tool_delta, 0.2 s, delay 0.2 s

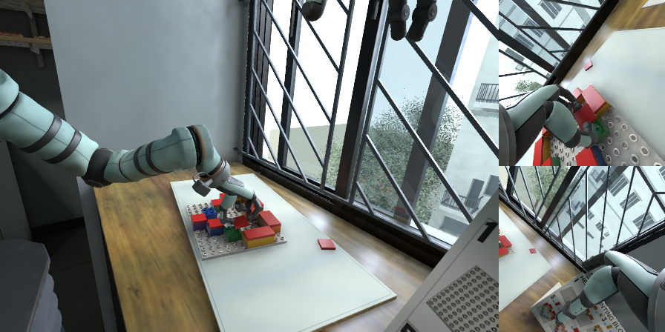R 83 -47 210, 0 100 0, 88 0 48, 81, tips 13 -10 103, 18 89 104, 3 90 105. L -5 302 483, 0 100 1, -93 1 -37, 17, tips 15 -19 91, 14 -59 91, 5 -37 54. Camera 356, 2 33 94, 100 -5 0

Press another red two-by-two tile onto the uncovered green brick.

R500500500500500500500t500500500 L490511517499500499485t500497499i501504499m500500500
